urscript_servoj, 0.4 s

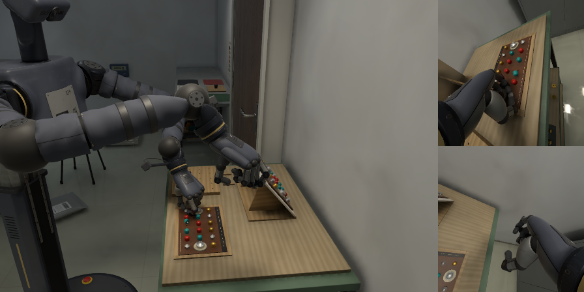R joints 92 37 -83 75 -114 70 -140, 699 -220 255, 0 0 -100, 100 0 0, 28, tips 16 17 107, 16 77 108, 6 43 74, -10 40 66, -21 39 59. L joints 64 28 -92 104 36 -56 52, 502 -2 12, 1 0 -100, -81 58 -1, 3, tips 18 -34 105, 19 -58 107, 7 -45 63, -10 -43 56, -22 -42 50. Torso joints 737. Base. Camera 782 -857 625, -19 90 -39, 98 21 1
servoj([1.6110, 0.6505, -1.4400, 1.3165, -1.9833, 1.2258, -2.4386]) # right
rq_move(180) # right
set_thumb([0.016, 0.017, 0.107]) # right
set_index([0.016, 0.077, 0.108]) # right
set_middle([0.006, 0.043, 0.074]) # right
set_ring([-0.010, 0.040, 0.066]) # right
set_little([-0.021, 0.039, 0.059]) # right
servoj([1.1241, 0.4968, -1.5998, 1.8068, 0.6201, -0.9815, 0.9140]) # left
rq_move(248) # left
set_thumb([0.018, -0.034, 0.105]) # left
set_index([0.019, -0.058, 0.107]) # left
set_middle([0.007, -0.045, 0.063]) # left
set_ring([-0.010, -0.043, 0.056]) # left
set_little([-0.022, -0.042, 0.050]) # left
set_torso([0.737])
set_base([0.000, 0.000, 0.0000])

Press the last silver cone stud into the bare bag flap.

servoj([1.6095, 0.6428, -1.4401, 1.2999, -1.9805, 1.2227, -2.4473]) # right
set_thumb([0.016, 0.017, 0.106]) # right
set_little([-0.021, 0.039, 0.058]) # right
servoj([1.1090, 0.4888, -1.6086, 1.7814, 0.6141, -0.9658, 0.9093]) # left
rq_move(255) # left
set_thumb([0.020, -0.044, 0.101]) # left
set_index([0.021, -0.046, 0.101]) # left
set_middle([0.007, -0.044, 0.063]) # left
set_little([-0.021, -0.041, 0.051]) # left
set_torso([0.736])
set_base([0.000, 0.000, 0.0002])
